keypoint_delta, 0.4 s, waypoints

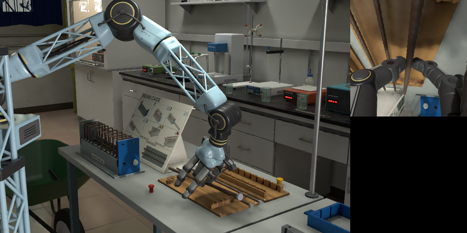R 105 566 1436, -18 91 36, -83 6 -55, 5, tips 0 -15 175, 30 107 171, 0 13 177, -30 97 175. Base. Camera 621, 0 23 97, 100 0 0

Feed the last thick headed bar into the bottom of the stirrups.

R474475482493498501500497506t500524487i500501499m500462478r500498501
